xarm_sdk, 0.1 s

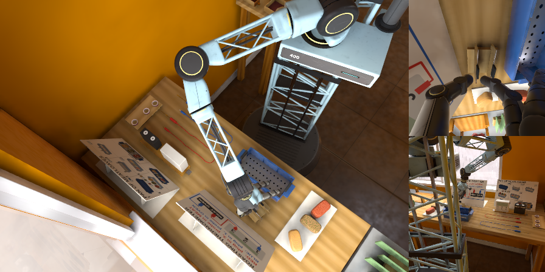R 666 11 118, 1 26 -96, -91 41 10, 14, tips 0 -20 176, 30 122 160, 0 17 178, -30 125 157. Base. Camera 950 11 1526, -33 -22 -92, -43 90 -6
arm.set_servo_cartesian([665.6, 10.7, 118.0, 173.9, 14.0, -115.5])
arm.set_gripper_position(81)
arm.move_thumb(0.0, -20.3, 175.9)
arm.move_index(30.3, 121.8, 159.7)
arm.move_middle(0.0, 17.5, 177.7)
arm.move_ring(-30.3, 124.9, 156.9)
base.move(0.0, 0.0, 0.0)

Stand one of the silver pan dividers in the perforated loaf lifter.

arm.set_servo_cartesian([663.9, 12.0, 103.9, 173.6, 14.4, -115.6])
arm.set_gripper_position(82)
arm.move_thumb(0.0, -20.7, 176.0)
arm.move_index(30.3, 124.8, 156.7)
arm.move_middle(0.0, 17.8, 177.8)
arm.move_ring(-30.3, 124.5, 157.2)
base.move(0.2, 0.0, 0.0)
